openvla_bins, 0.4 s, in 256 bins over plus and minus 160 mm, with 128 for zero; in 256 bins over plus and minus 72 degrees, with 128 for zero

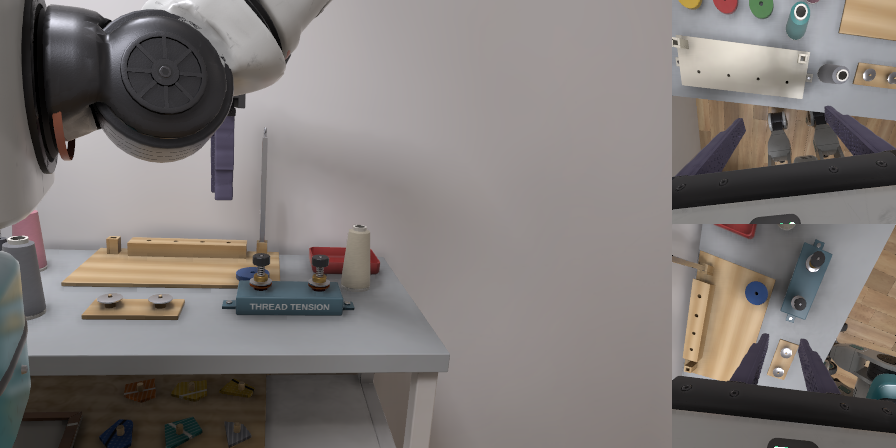R -169 -53 734, -6 97 24, 32 25 -91, 48. L -526 -61 558, -6 97 24, 92 -3 38, 128. Base. Camera 316, 6 -97 -24

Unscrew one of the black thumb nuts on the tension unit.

138 131 127 123 206 147 77 128 128 128 128 128 128 255 128 128 128
